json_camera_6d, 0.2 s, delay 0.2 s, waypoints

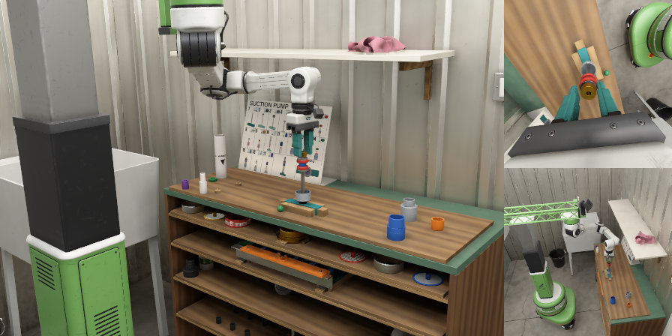R 160 -52 1713, 3 97 26, -79 18 -59, 35. Base. Camera 607, -3 -97 -26
{"arm": {"position": [0.160, -0.052, 1.713], "rotation": [0.618, 0.184, -0.764, -0.786, 0.184, -0.591], "gripper": 0.035}, "base": [0.000, 0.000, 0.000]}

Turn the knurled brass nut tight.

{"arm": {"position": [0.160, -0.052, 1.713], "rotation": [0.611, 0.186, -0.769, -0.791, 0.183, -0.584], "gripper": 0.000}, "base": [0.000, -0.001, 0.000]}
